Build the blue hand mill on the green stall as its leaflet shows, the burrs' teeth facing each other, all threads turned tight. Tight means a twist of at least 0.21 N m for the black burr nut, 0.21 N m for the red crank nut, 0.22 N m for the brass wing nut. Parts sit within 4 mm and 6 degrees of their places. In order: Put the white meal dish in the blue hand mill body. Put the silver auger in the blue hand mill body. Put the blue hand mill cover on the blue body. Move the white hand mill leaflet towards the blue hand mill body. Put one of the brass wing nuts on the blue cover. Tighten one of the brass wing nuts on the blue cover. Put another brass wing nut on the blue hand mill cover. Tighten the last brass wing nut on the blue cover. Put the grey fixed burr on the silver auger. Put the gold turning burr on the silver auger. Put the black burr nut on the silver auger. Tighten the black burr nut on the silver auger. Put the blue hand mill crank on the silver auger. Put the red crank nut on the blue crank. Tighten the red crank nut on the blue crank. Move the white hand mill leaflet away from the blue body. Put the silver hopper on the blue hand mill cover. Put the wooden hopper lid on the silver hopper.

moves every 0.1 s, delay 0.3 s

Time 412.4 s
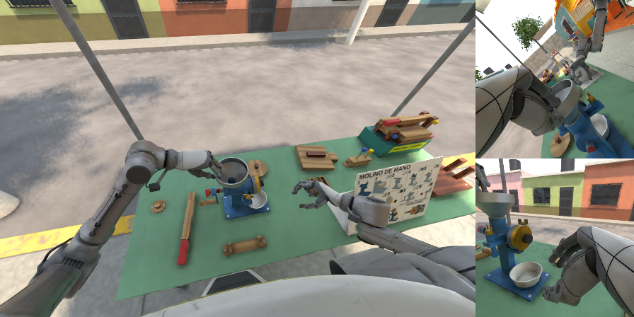C549 R559650336436577502467470589043t514521634i526580635m507580635r489543571e645586248 L478615337542590515411544485001t517459634i526440636m507442637r489454560e389622267 E488549

R477499546498502488500 Lt498510500i500491500m500488499r500502505
R478500546497501490500 Lt498514501i500489501m500487500r500501506
R479501547496499494500 Lt498509501m500491500r500501506
R479504546494497498500 Lt499503501i500497500r500501506
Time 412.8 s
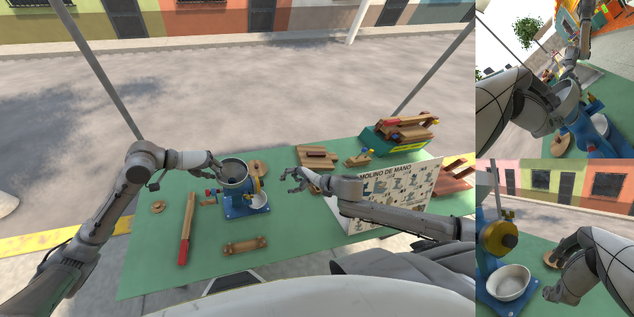C549 R551651353447585500465478591043t514521634i526580635m507580635r489543571e643580278 L478615336542590515411544485006t517461633i526437635m507439635r489454561e389622266 E488549

R479507546493497500500 Lm499500500
R480510546493497500500 Lr500501503
R479514545493497501500
R480517543494497501500 L499493499
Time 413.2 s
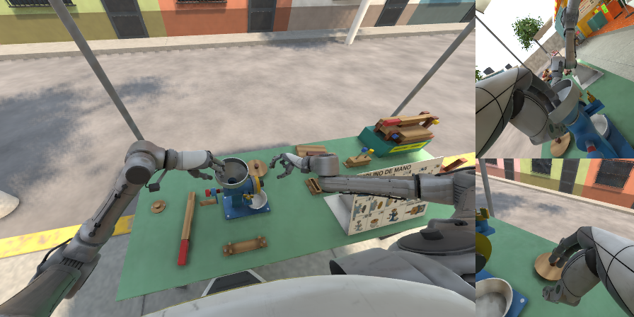C549 R543654373453588492461488591043t514521634i526580635m507580635r489543571e633574304 L478615336542590515411544485027t515471634i526428635m507428635r489456569e389622266 E488549

R482519539495497501500 L499483499
R485517532496498500500 L492477496
R489514522497499500500 L478478491e485490498
R493508512 L467488487499497498500e481495481
